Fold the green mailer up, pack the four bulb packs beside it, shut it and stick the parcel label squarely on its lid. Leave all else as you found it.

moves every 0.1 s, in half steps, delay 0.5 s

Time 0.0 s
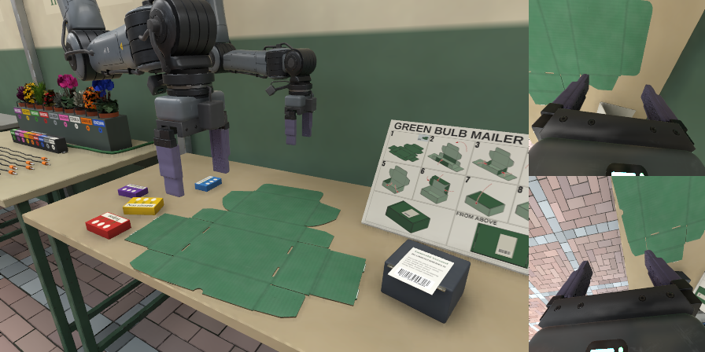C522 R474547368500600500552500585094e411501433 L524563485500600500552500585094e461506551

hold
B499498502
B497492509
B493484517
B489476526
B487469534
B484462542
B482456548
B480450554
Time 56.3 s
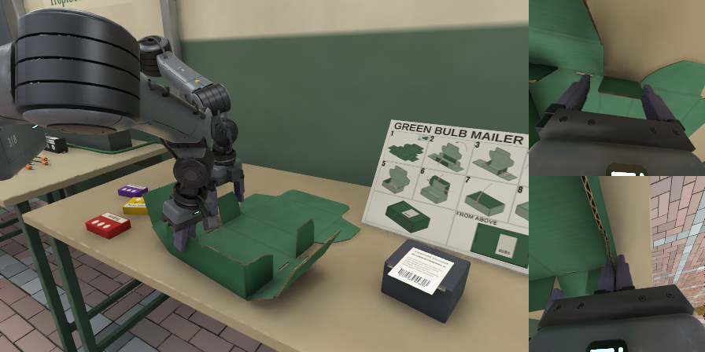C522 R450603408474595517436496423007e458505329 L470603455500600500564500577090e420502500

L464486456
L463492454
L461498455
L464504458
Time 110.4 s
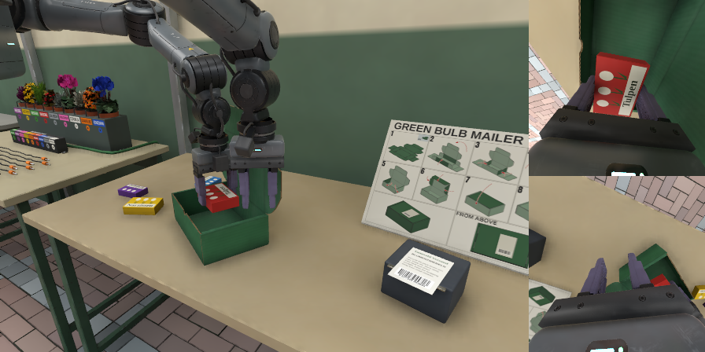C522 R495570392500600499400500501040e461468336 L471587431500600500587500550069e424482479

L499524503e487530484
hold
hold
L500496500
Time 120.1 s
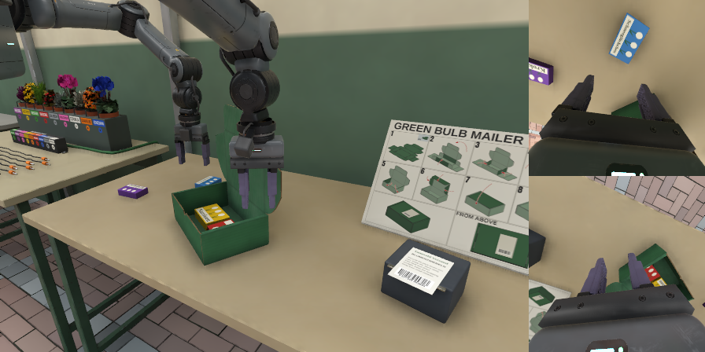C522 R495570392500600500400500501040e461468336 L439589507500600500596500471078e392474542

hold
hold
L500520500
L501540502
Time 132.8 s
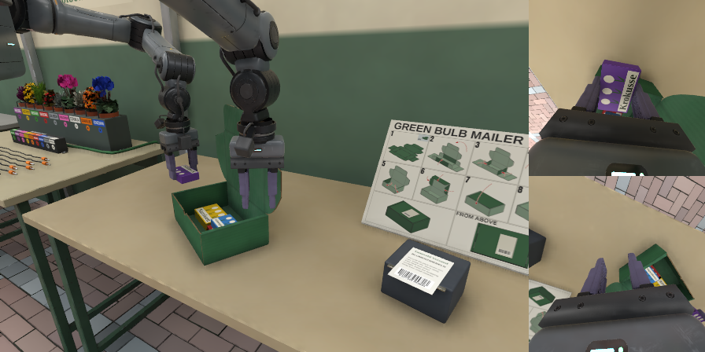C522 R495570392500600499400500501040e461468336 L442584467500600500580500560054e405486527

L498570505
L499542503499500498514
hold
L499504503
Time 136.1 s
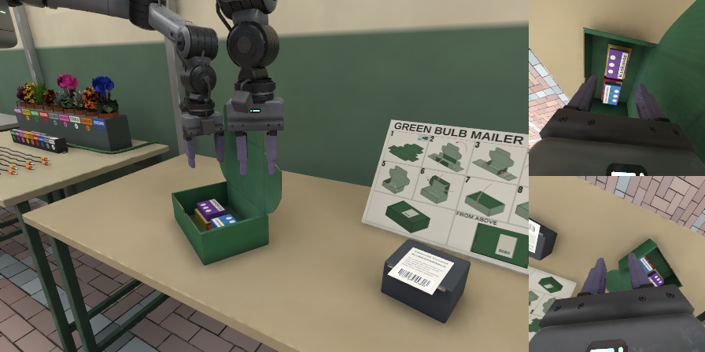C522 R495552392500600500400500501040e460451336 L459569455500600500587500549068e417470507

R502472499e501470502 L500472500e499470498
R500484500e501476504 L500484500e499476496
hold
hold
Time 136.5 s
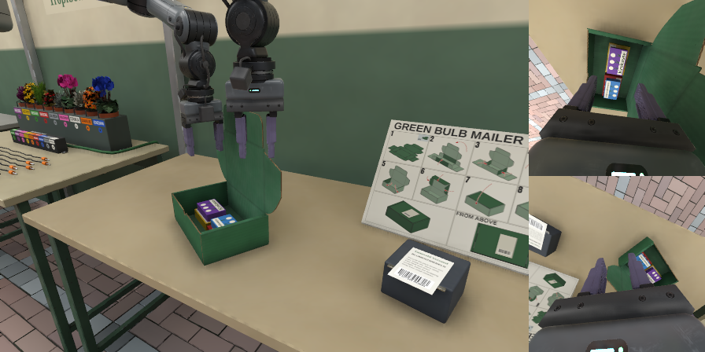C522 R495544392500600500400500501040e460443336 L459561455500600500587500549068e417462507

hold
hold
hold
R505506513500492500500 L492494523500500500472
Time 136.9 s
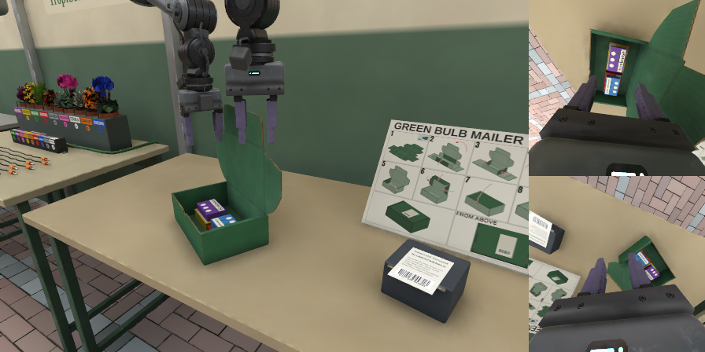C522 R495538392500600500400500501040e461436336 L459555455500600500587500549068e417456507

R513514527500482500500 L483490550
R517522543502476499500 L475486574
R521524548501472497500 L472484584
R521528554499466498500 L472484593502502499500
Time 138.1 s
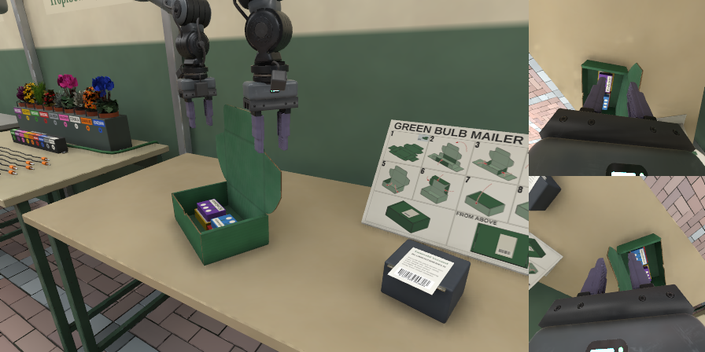C522 R502548409500600501407500464040e463442357 L453551485501600501587499548040e405450529

hold
R503526501 L500528500
R504552500500498500500 L500554500
R500560500 L498558501
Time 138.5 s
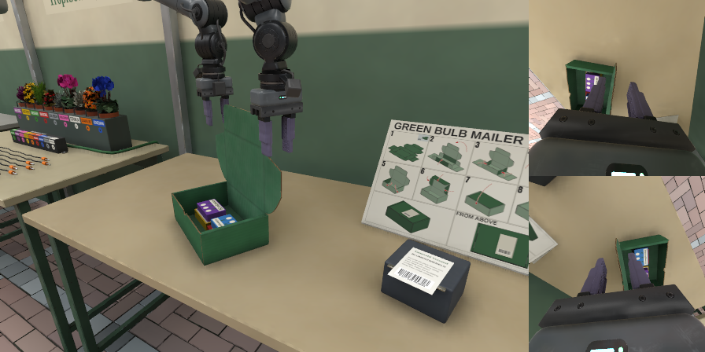C522 R505551415501600500412501452040e463445366 L463551491500600501587499548040e407450526

R501548502500500500460 L501548502500500500460
R501528504 L501528502
hold
L502500499
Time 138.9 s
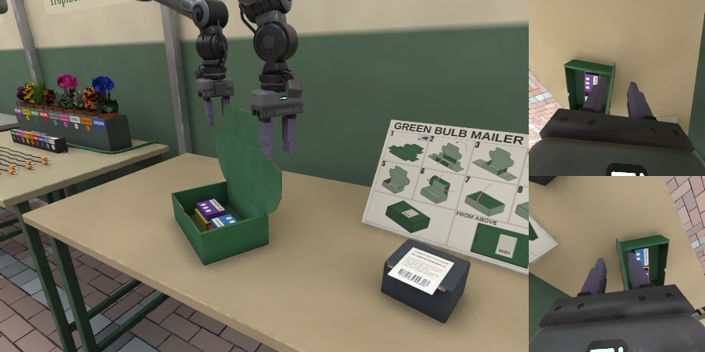C522 R506553416501600500412501452040e463446367 L464553491501600501587499548040e407451525

hold
hold
hold
hold
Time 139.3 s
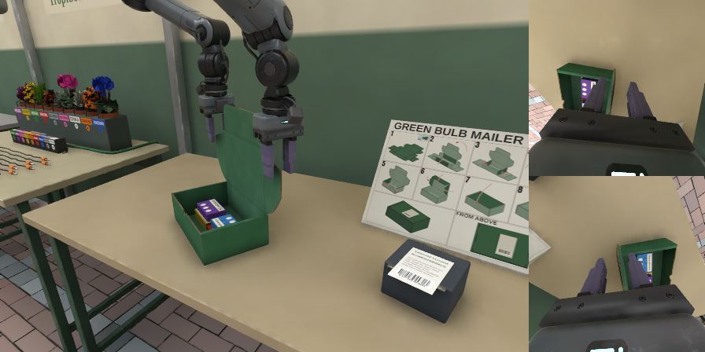C522 R506564416500600500413500451040e461454371 L463564491500600501587500549034e408457522

R502500499500502500500 L500500500499496498500
R495500498500516500500 L494500496499484498500
R487500494500532500500e502494482 L488500492499468498500
R479500491500546500500 L484500487500454500500
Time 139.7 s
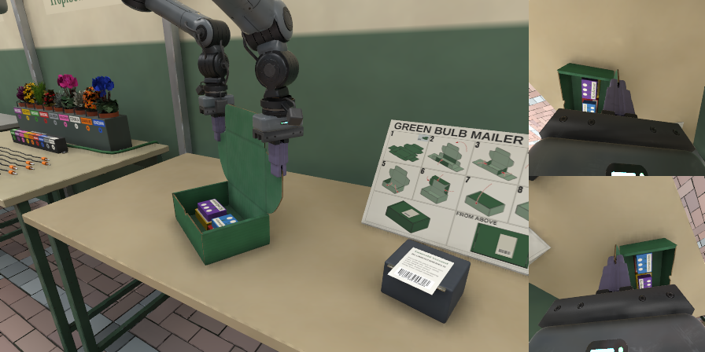C522 R506564416500600500413500451002e461454371 L463564491500600500588500548002e408457522

R476500492500554500500 L482500481500446500500e490508508
R471500496500560500500 L482500477500440500500e491512505
R470500499501564502500 L484500474498436501500e493516503
R468500502499564503500 L487500473498436501500
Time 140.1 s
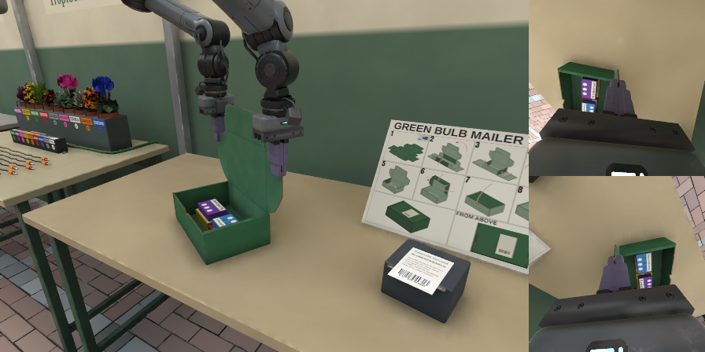C522 R505564416500600500410500456002e461454370 L463564491500600501585500553002e408458523

R470500505499564503500 L491500471500436500500
R471500509500562500500 L493500471500438500500
R474500510500558500500 L495500472500442500500
R475502512502554499500 L497502471501446497500
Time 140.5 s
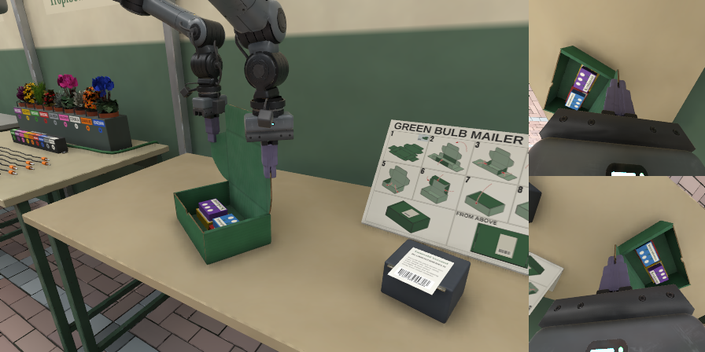C522 R500564414501600500400501494002e462455364 L459564487500600501558499582002e406460524

R474504510504550494500e496514480 L495504472502448493500
R471506509507546491500e496512467 L491506471504454488500
R471510507510542487500e494516462 L489510472506458483500
R470512505514540486500e492520456 L490512474505460481500
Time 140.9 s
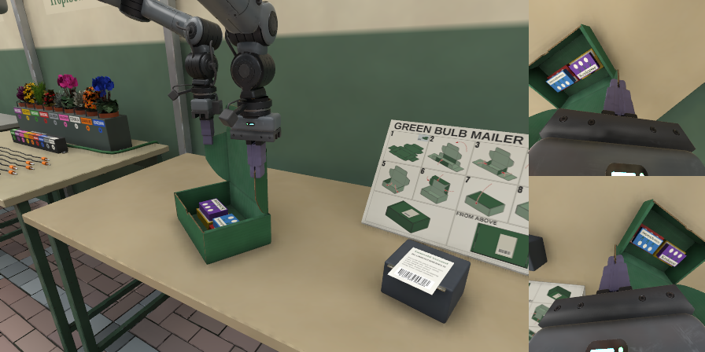C522 R493564415501600500409501541002e461459359 L457564481500600501513499599002e405465523

R471514503516536485500 L490514474507464478500
R474518499517528483500 L487518477508472476500
R474522495518520480500 L483520479510480475500
R473528491520512473500 L478528481514488469500e474554489
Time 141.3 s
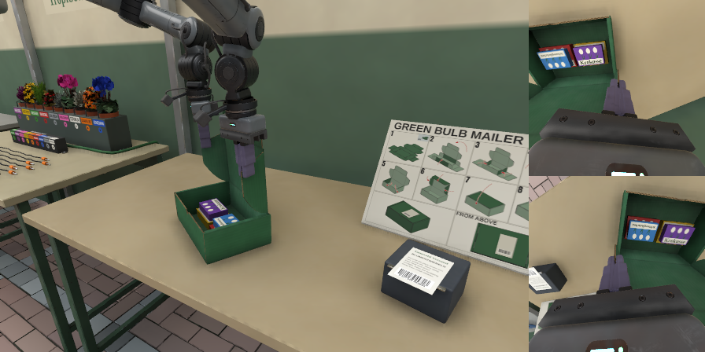C522 R488564418506600503431502573002e460462355 L455564475505600503474498597002e405469521

R469536486521504466500 L474534482518496463500e461568489
R471538486521498466500 L473536485520500464500e465558488
R478536487518496469500e469534454 L478534487518502469500e478538487
R483534489514496471500 L482532492519504471500e494518485
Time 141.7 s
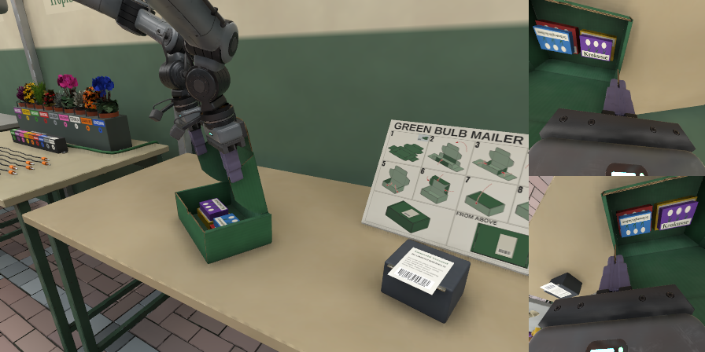C522 R481568418520597511453500588002e458467345 L453568469520597511450500586002e403475520

R483538489514496469500 L483534494520504473500e511508474
R486540491514496469500e489538526 L485536495519502471500e523504461
R490538491514498471500e477554530 L490536495519502471500e527506449
R492536495513498473500e466564528 L489534498516500475500e523512442
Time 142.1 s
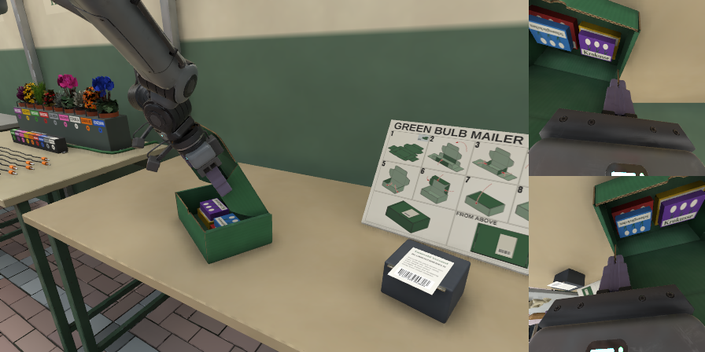C522 R475574416544587524457497590002e452473332 L448575465543587524446503584002e396486518

R494528496510498481500e469554519 L493524498512500480500e514512454
L498510501505500490500
R501504502499500498500
hold
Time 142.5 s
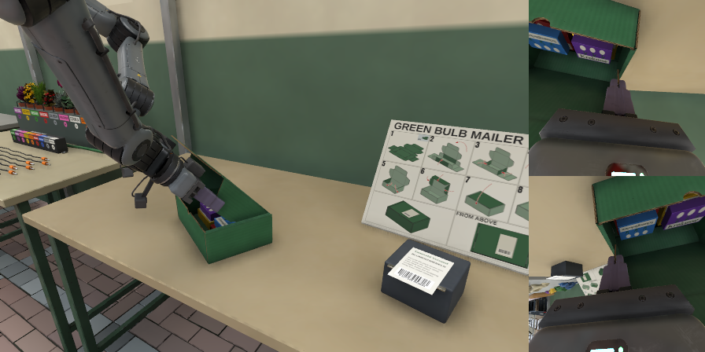C522 R472582414562570535454497589002e449480332 L444582463561571535449503586002e398489512

hold
L501498502499498498514
hold
hold
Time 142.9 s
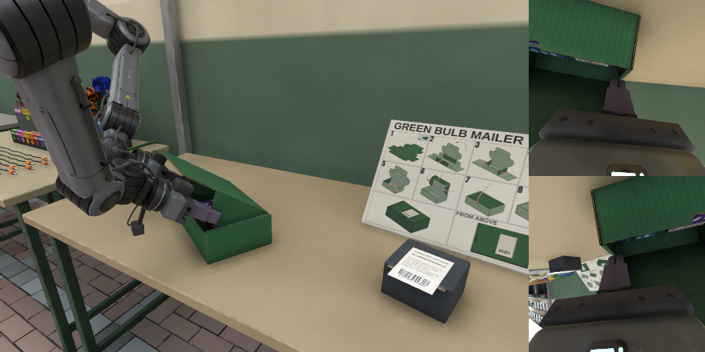C522 R471587412571558540453497588002e443491336 L442588463571559540450502587002e402491503

hold
L499498503502498499500
L499500498
L486490497
L460470496
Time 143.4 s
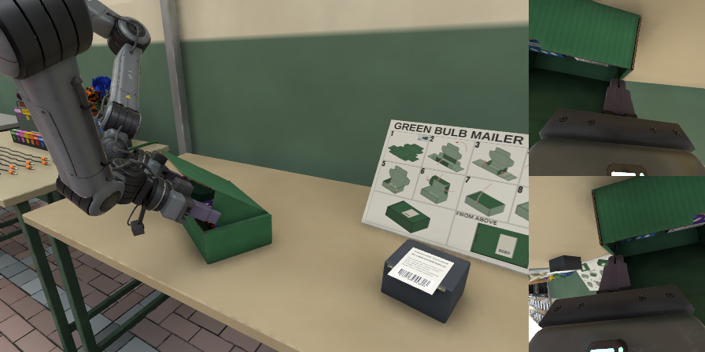C522 R471587412571558539453497588002e443491336 L443588463571559539450503587002e402491503

L443464520500502500508
L445474562
L468480577489504504500
L502480555469510514500e533390558
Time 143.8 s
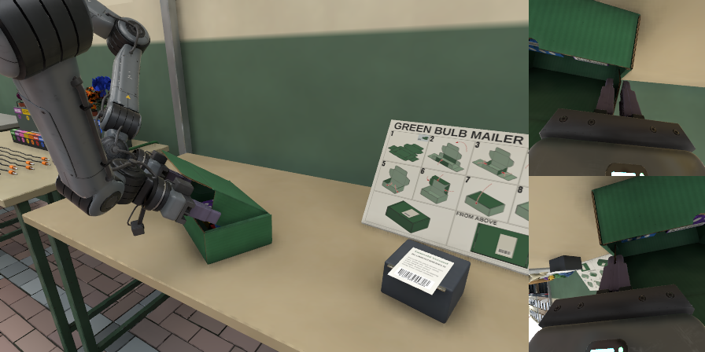C522 R471587412572558539454497589002e443491336 L442587463571558540449502586016e402491503

L523480527460512520540e512394570
L526482511464514518540e472436577
L522484500469514514540e454464574
L523484500468512512532e445472569
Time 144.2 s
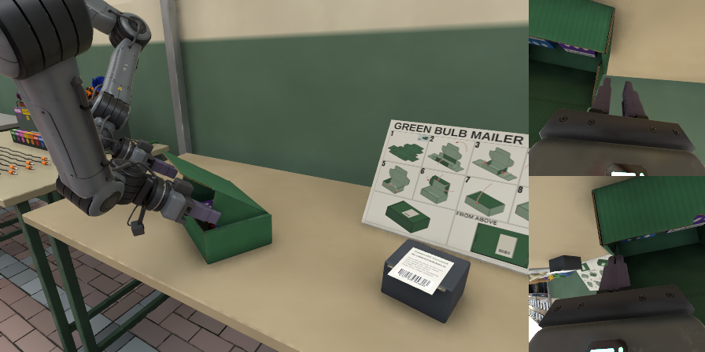C522 R471587412572558539453497588002e443491336 L431581471571559539450503587024e400487511

L530482501462514517500e426476576
L536478505453518523500e413480574
L542476507449520524500e418488560
L542476507447520525500e437498537
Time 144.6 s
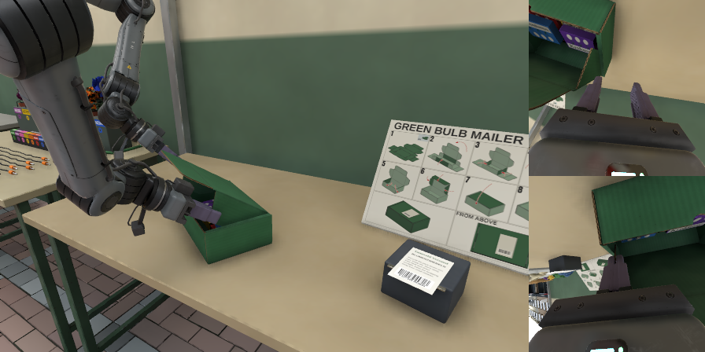C522 R471587412571558539453497588002e443491336 L435577477565575515457520588059e401468526

L539480506447520525500e466504517
L541484501449518524500
L544512474463512516500
L544546448481508507500
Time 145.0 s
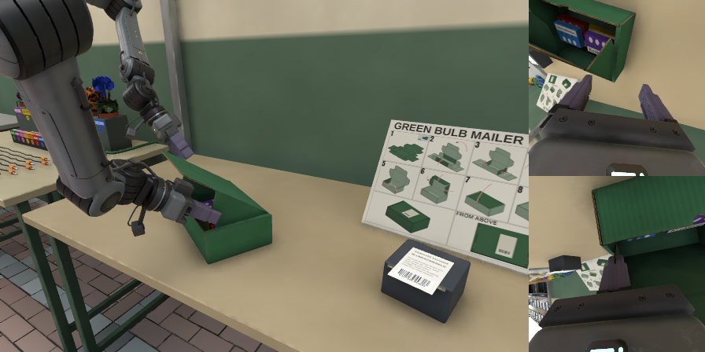C522 R471587412572558539453497588002e443491336 L442572477553583483462541583084e386463542

L534566439492504501500
L525566449
L515552466
L509538479e516524470
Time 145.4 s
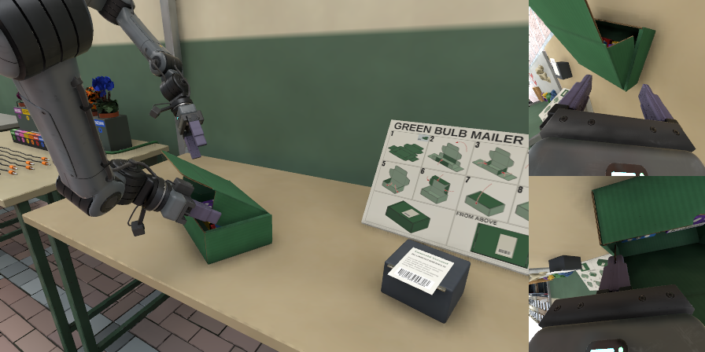C522 R471587413572558539453497588002e443491336 L452569478535577447463563568084e379464546

L506520493e511510483
L500508500
L500508500
hold
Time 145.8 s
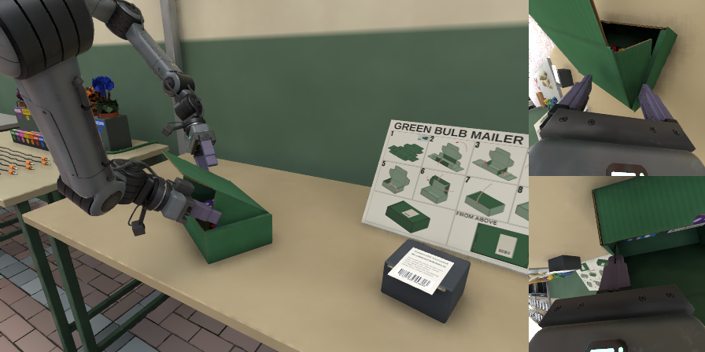C522 R471587413571558540453498588002e443491336 L458582466532574441464567565084e388475535

R498500501501500502514
hold
hold
hold
hold
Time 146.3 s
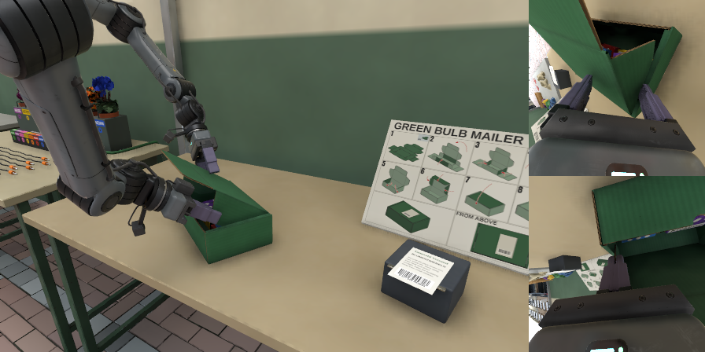C522 R471587413572558539453497588002e443491336 L459585464532575442464566565083e391478531

hold
R499498496
R476480488e487504473
R448456477e470510445
R424440476e453520435
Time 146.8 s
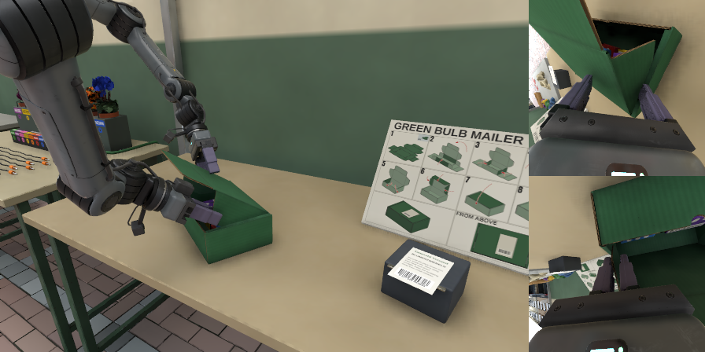C522 R471588413571558540453497588016e443491336 L459585464532575442464566565083e391478531

R412430483500502500524e440530440
R406426491e433538455
R408426501500500500500e425546467
R436426533490500513500e443542490
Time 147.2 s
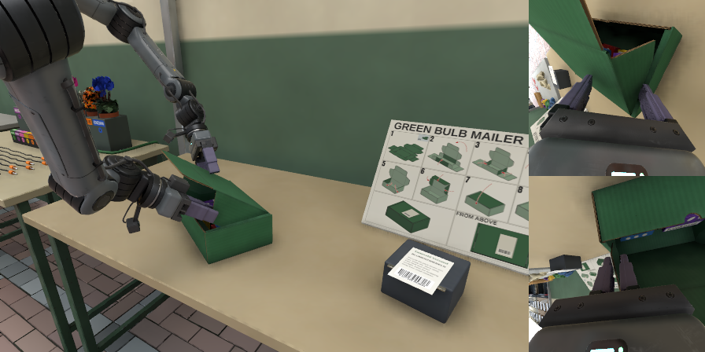C522 R467584411571558540453497588016e442491333 L459585464532575442464566565083e391478531

R467426564480498527540e486530531
R492442574481496529540e516514547
R502466561484496525540e510510532
R509476552487498522537e476524516
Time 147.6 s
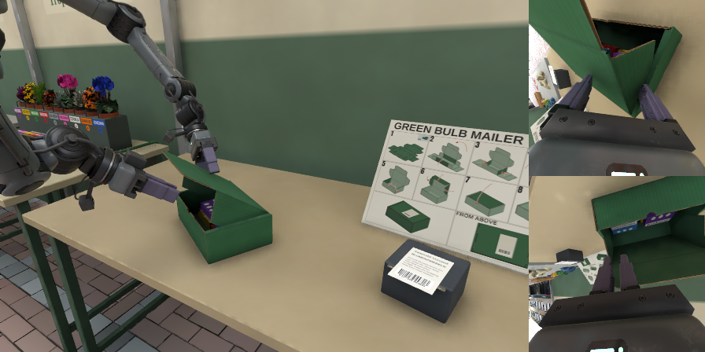C522 R448569408571559539454496589016e430496321 L459585464532575442464566565084e391478531

R512478549488500520500e433552522
R523496543491498516500e394570537
R537520535494500511500e380572551
R538536520495500508500e401552554
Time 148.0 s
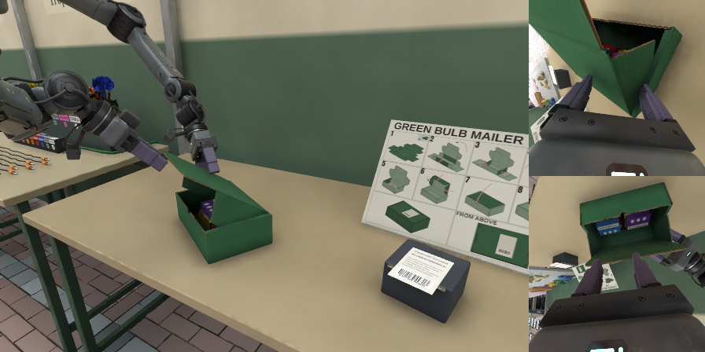C522 R441555421558575532452499588060e425503324 L459585464532575442464566565083e391478531

R506550500498500505500e434526519
R474564482e457506484
R463574476
R464582480
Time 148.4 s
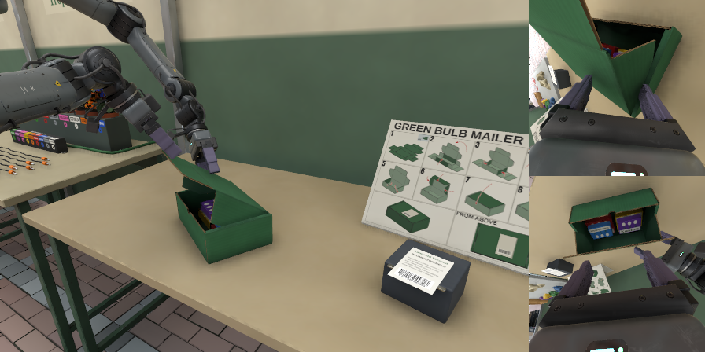C522 R445553432547585526452500588090e412513330 L459585464532575442464566565083e391478531

R470586484
R475588486
R483584489502500495500
R489576494505500492500
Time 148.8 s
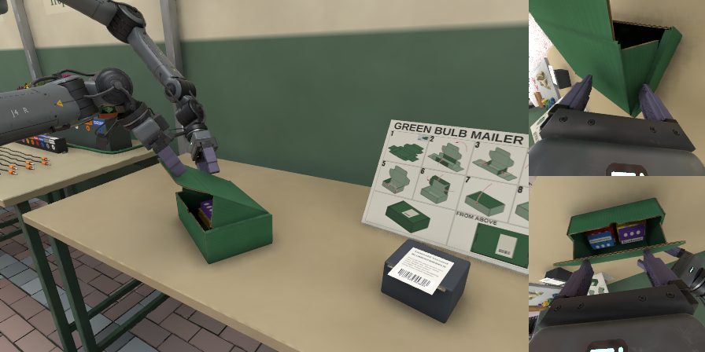C522 R445565431544587524452500588090e395520335 L459585464532575442464566565083e391478531

R495562498509500486500
R500548500511500479500e497502503
R505542502514500475500
R508542503515500473500
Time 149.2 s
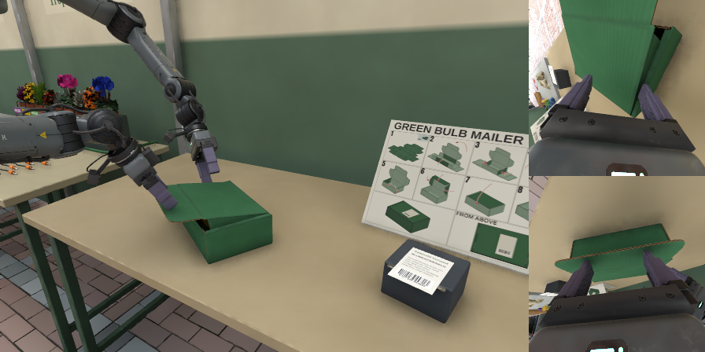C522 R439585428544586524452500588090e385521332 L459585464532575442464566566083e391478531

R510536505515500473500
R510526505512500476500
R508514503508500486500
R500508500
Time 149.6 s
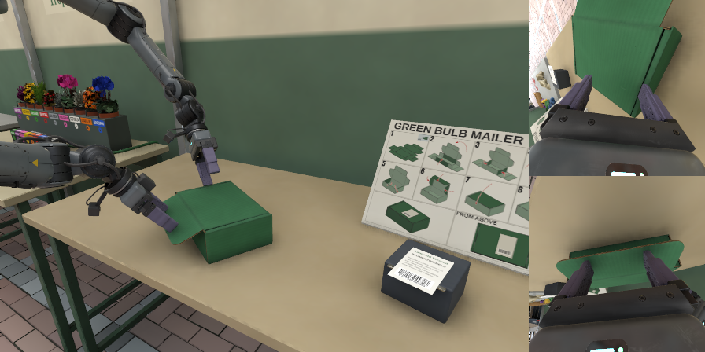C522 R438597428555577530452500588090e382521333 L459585464532575442464566566083e391478531

R480508486
R458510475
R455508472
R467506481
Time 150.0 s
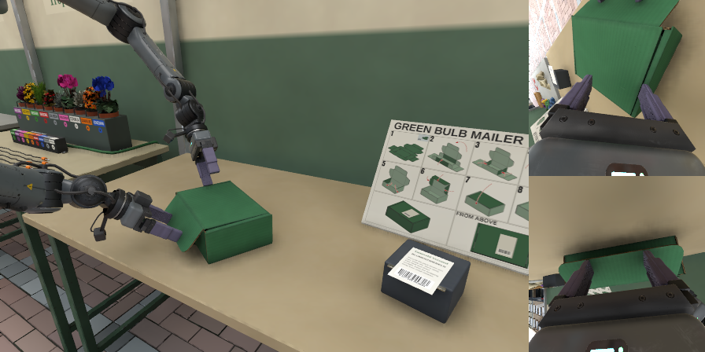C522 R440603429569562538452500588090e380523338 L459585464532575442464566566083e391478531

R489506494
R508506503
R521498511
R524486512e519500505
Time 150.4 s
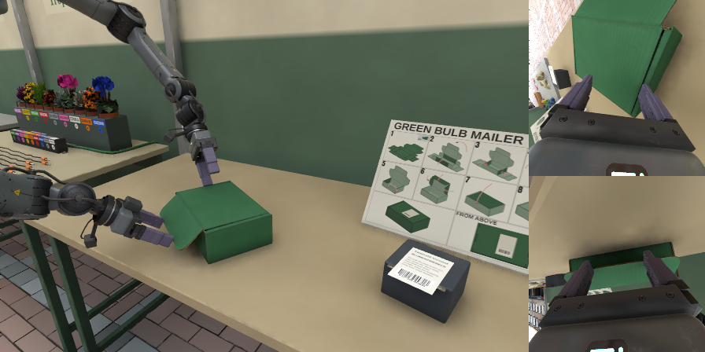C522 R434605425569562538452500588090e378522336 L459585464532575442464566566083e391478531

R516462507e515496488
R507440502e505492474
R502428499e501492470
R508420503e504492473
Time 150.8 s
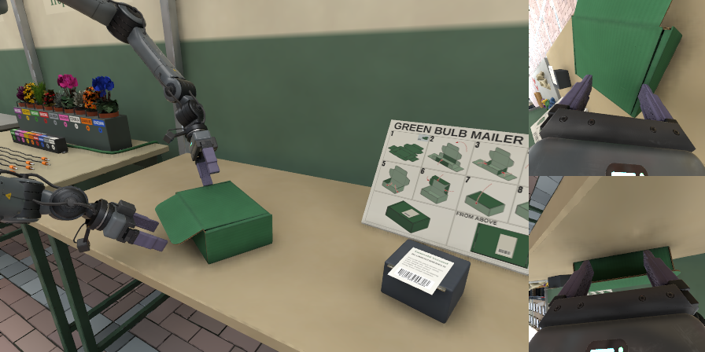C522 R433606424569562538452500588090e376522335 L459585464532575442464566566083e391478531

R514420508e508494482
R518424508e511496489
R519434510e511498496
R516444507
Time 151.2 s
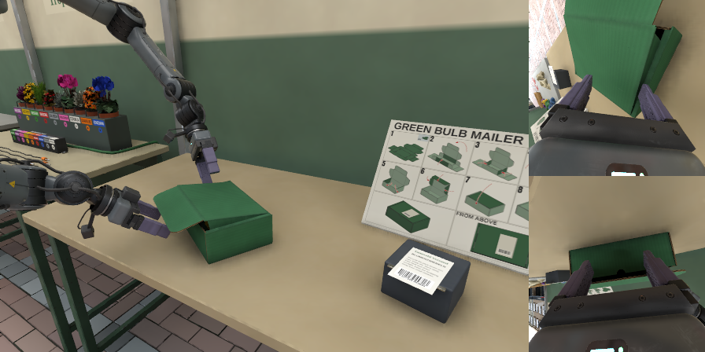C522 R435596426569562538452500588090e378521333 L460585464532575442464566566083e391478531

R494452496
R476454488
R481446490
R499444498
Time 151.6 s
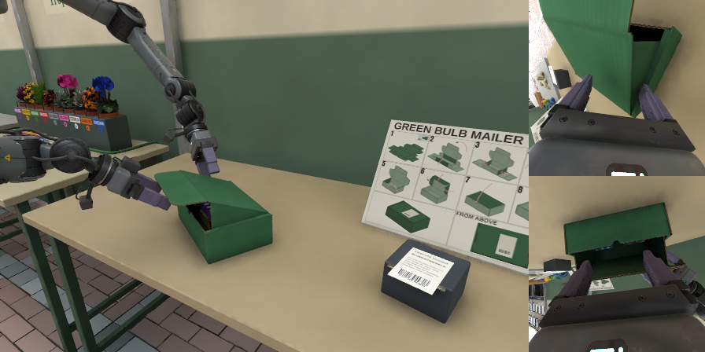C522 R438579428569562538452499588090e380520328 L459585464532575442464566566083e391478531

R504466500
hold
R500500500
hold
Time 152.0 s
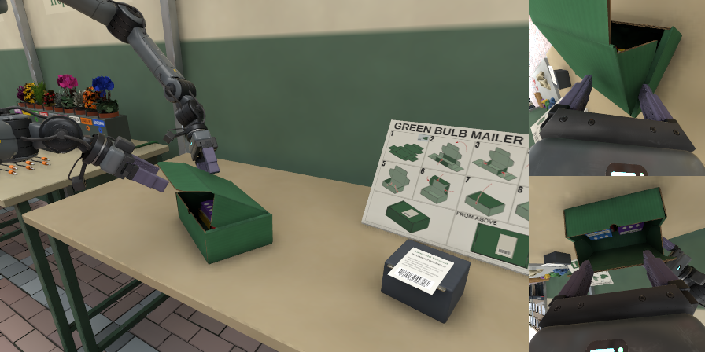C522 R436568427569562538452499588090e379519326 L459585464532575442464566566083e391478531

R500504500501500497500
R503516501502500495500
R506526504503500492500
R511522506
R513516506501500497500
